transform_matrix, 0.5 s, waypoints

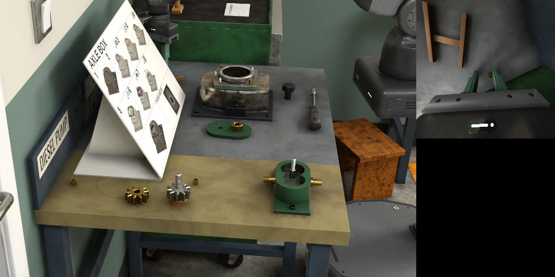R 764 -120 866, 0 1 -100, 81 -59 -1, 33. Base. Camera 775 1700 1608, -8 -87 -48, -100 8 2
matrix: 0.590 0.807 -0.003 0.764 0.807 -0.590 0.006 -0.120 0.003 -0.005 -1.000 0.866; gripper: 0.033
base: 0.000 0.000 0.000

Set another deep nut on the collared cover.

matrix: 0.590 0.807 -0.001 0.764 0.807 -0.590 0.006 -0.119 0.004 -0.004 -1.000 0.866; gripper: 0.000
